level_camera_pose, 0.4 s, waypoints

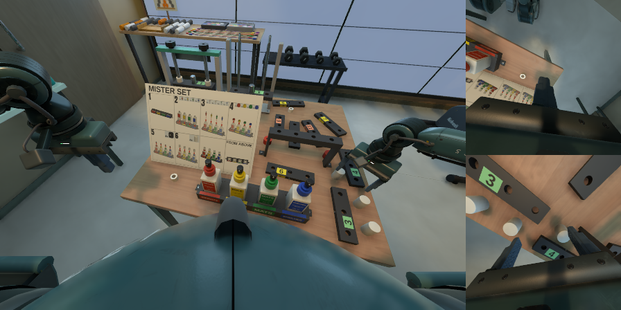R 415 473 296, 0 100 1, -61 -1 80, 93. L -303 315 228, 0 100 1, -100 0 -1, 0. Base. Head 0 50. Camera 547, 0 77 64, 100 0 0
R604618324500600501439499580093 L424579307500600501400500499000 B500500500 E500500

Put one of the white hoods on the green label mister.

R598619324500600501440499580093
